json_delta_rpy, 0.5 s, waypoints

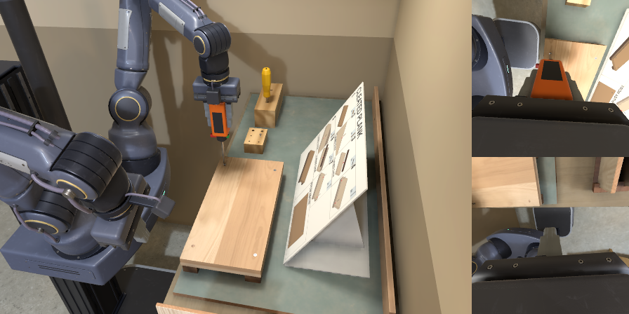R 318 -291 261, 0 31 -95, 0 -95 -31, 0. L 339 153 213, 0 0 -100, 100 2 0, 42. Base. Camera 617 -713 798, -21 76 -61, 97 23 -6

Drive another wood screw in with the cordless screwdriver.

{"right": {"position": {"x": 0.3, "y": 0.1, "z": 0.1}, "rotation": {"roll": 0.0, "pitch": 0.1, "yaw": 0.0}, "grip": 0.01}, "left": {"position": {"x": -1.2, "y": 0.3, "z": -11.3}, "rotation": {"roll": -0.3, "pitch": 0.4, "yaw": -0.7}, "grip": 0.29}, "base": {"forward": 0.0, "left": -0.1, "turn_left": 0.0}}
